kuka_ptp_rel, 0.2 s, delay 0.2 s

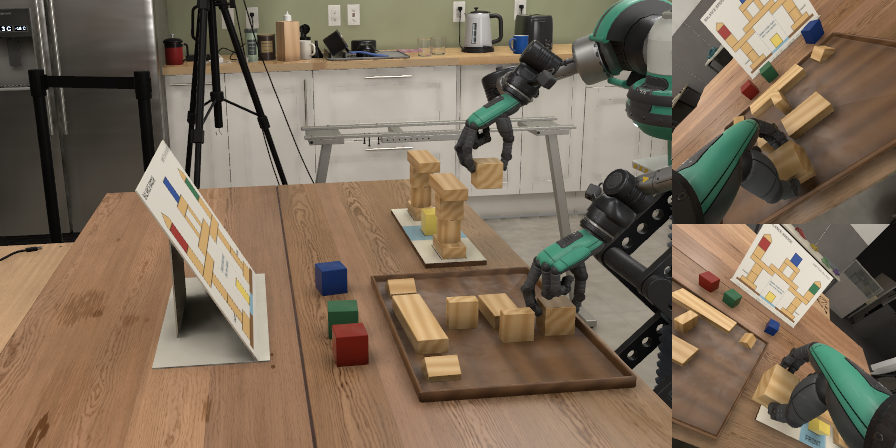R joints 69 34 -68 130 37 -105 80, 414 -34 229, 0 1 -100, 100 -4 0, 46, tips 15 15 125, 24 76 125, 6 76 125, -10 43 56, -22 42 51. L joints 64 84 -98 132 18 -48 77, 376 263 49, 0 0 -100, -100 4 0, 49, tips 15 -15 125, 24 -78 125, 6 -78 126, -10 -40 66, -21 -39 60. Torso joints 257. Base. Camera 872 1543 580, -10 -96 -28, -99 11 -2

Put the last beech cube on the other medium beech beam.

R: PTP_REL {A1 -1.24, A2 8.03, A3 2.42, A4 2.51, A5 2.51, A6 4.34, A7 -2.85}
R: GRIP(31.1)
L: PTP_REL {A1 0.04, A2 0.23, A3 0.02, A4 0.28, A5 0.05, A6 -0.07, A7 -0.06}
L: GRIP(31.8)
L: SET_thumb({thumb_x 0.8, thumb_y -11.5, thumb_z -1.9})
L: SET_index({index_x -0.9, index_y 4.9, index_z -0.9})
L: SET_middle({middle_x 0.0, middle_y 5.0, middle_z -0.9})
L: SET_ring({ring_x 0.0, ring_y 0.1, ring_z -2.6})
L: SET_little({little_x -0.3, little_y -0.1, little_z -3.0})
